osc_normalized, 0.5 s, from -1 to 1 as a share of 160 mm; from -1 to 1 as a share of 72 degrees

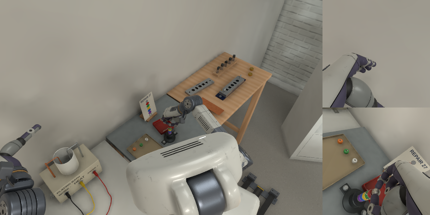R 410 -559 114, -1 -1 -100, 98 18 -1, 4, tips 18 33 106, 18 59 107, 7 45 63, -10 42 56, -22 42 51. L 554 24 621, 51 -86 -3, -85 -50 -16, 96, tips 15 12 123, 21 -106 124, 4 -106 125, -13 -107 122, -28 -104 102. Base. Camera 22 145 1098, 37 -58 -73, -85 -53 0

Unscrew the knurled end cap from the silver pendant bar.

[0.005, 0.020, -0.001, 0.002, 0.001, 0.774, 1.00, 0.000, 0.000, 0.000, 0.000, 0.000, 0.000, 0.000, 0.000, 0.000, 0.000, 0.000, 0.000, 0.000, 0.000, 0.000, 0.000, 0.000, 0.000, 0.000, 0.000, 0.000, -1.00, 0.000, 0.000, 0.000, 0.000, 0.000, 0.000, 0.000, 0.000, 0.000, 0.000, 0.000, 0.000, 0.000, 0.000, 0.000, 0.000, 0.000, 0.000]
